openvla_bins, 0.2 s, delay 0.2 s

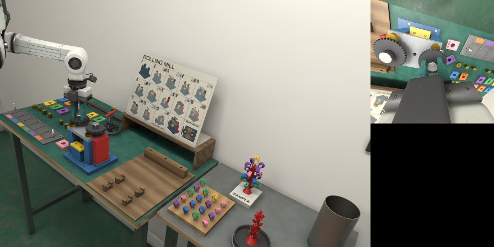R -429 -34 1173, -12 88 45, -97 -21 15, 26. Base. Camera 741, 12 -88 -46

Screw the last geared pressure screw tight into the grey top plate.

128 128 128 128 128 128 101 128 128 128
